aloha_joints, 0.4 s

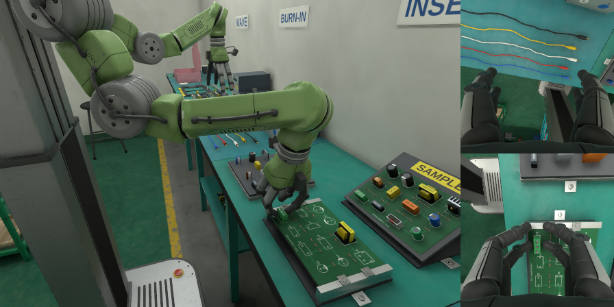R joints 23 -10 21 84 148 127 114, 400 -272 859, -1 24 -97, 100 1 0, 17, tips 18 -17 147, 18 17 147, -18 17 147, -18 -17 147. L joints 23 -20 63 70 117 151 -166, 430 348 1016, -1 0 -100, 18 -98 0, 126, tips 18 74 147, 18 -74 147, -18 -74 147, -18 74 147. Torso joints 846. Base. Camera 165 -694 1227, 25 86 -44, 96 -29 -3
[0.405, -0.341, 1.107, 1.222, 2.037, 2.643, -2.898, 1.00, 0.018, 0.074, 0.147, 0.018, -0.074, 0.147, -0.018, -0.074, 0.147, -0.018, 0.074, 0.147, 0.402, -0.171, 0.370, 1.473, 2.589, 2.210, 1.981, 0.14, 0.018, -0.017, 0.147, 0.018, 0.017, 0.147, -0.018, 0.017, 0.147, -0.018, -0.017, 0.147, 0.846, 0.000, 0.000, 0.000]

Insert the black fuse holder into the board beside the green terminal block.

[0.406, -0.341, 1.108, 1.222, 2.037, 2.643, -2.899, 1.00, 0.018, 0.074, 0.147, 0.018, -0.074, 0.147, -0.018, -0.074, 0.147, -0.018, 0.074, 0.147, 0.380, -0.210, 0.432, 1.525, 2.521, 2.324, 1.946, 0.14, 0.018, -0.017, 0.147, 0.018, 0.017, 0.147, -0.018, 0.017, 0.147, -0.018, -0.016, 0.146, 0.846, 0.000, 0.000, 0.000]
